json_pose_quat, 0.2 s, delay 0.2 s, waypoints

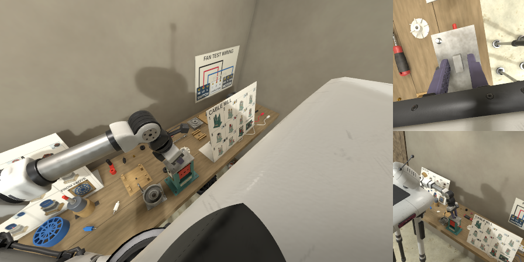R 503 -196 175, 0 -34 -94, -100 0 0, 30. Base. Camera 232 -54 607, 54 -48 -69, -66 -75 0
{"arm": {"position": [0.503, -0.196, 0.175], "rotation": [0.124, 0.697, -0.695, 0.122], "gripper": 0.030}, "base": [0.000, 0.000, 0.000]}

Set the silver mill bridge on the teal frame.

{"arm": {"position": [0.521, -0.190, 0.213], "rotation": [0.120, 0.797, -0.585, 0.090], "gripper": 0.044}}
